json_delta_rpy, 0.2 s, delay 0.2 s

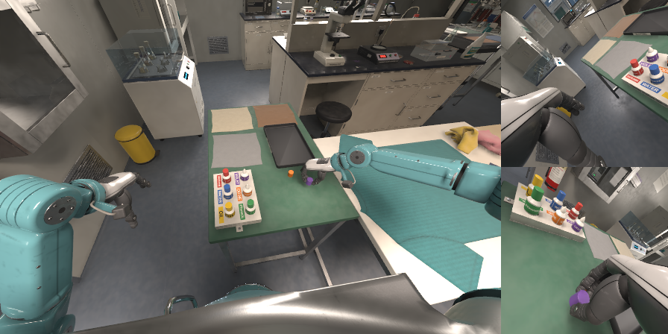R 480 -302 873, 0 0 -100, 68 73 0, 16, tips 15 30 125, 21 62 126, 4 60 126. L 379 254 1020, 0 0 -100, -100 0 0, 96, tips 15 12 123, 21 -106 124, 4 -106 125. Base. Head -8 50. Camera 123 -11 1426, 64 -9 -77, -14 -99 0

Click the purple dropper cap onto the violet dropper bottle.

{"right": {"position": {"x": 4.0, "y": 14.1, "z": 23.3}, "grip": 0.01}}
